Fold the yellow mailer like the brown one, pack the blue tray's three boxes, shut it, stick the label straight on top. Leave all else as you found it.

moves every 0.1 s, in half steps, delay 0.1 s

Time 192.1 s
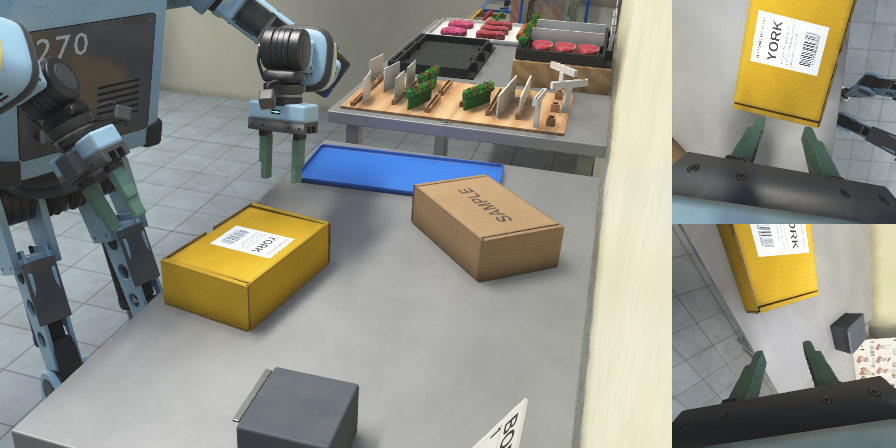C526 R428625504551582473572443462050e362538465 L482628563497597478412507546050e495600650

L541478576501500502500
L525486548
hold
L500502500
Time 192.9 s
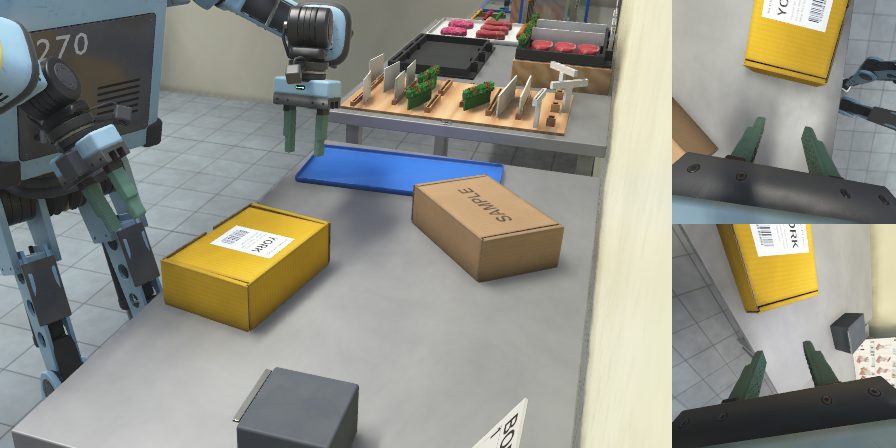C526 R428625504551582473572443462050e362538465 L489624576496597478412507546050e496593662

hold
hold
hold
hold
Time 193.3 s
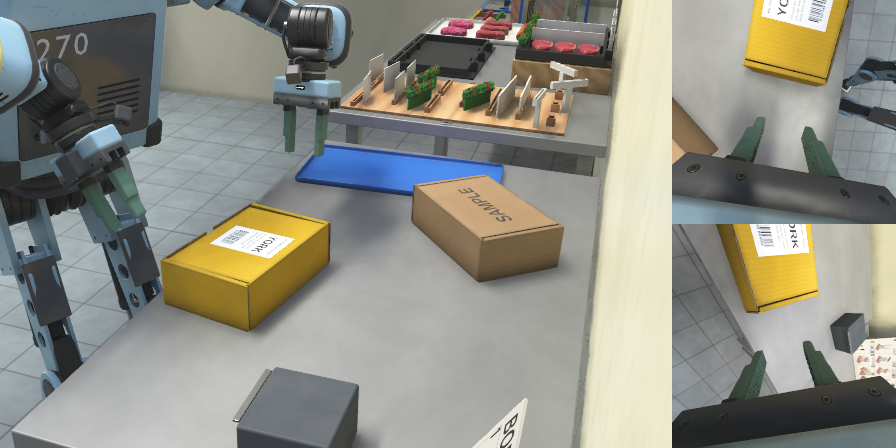C526 R428625504551582473573443462050e362538465 L489624576496598478412507546050e496593662

hold
hold
hold
hold
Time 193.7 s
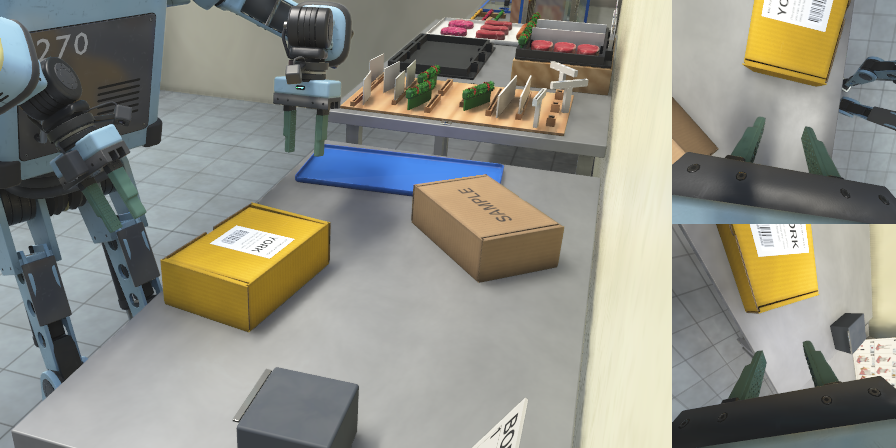C526 R428625504551582473573443462050e362538465 L489624576496598478412507546050e496593662

done
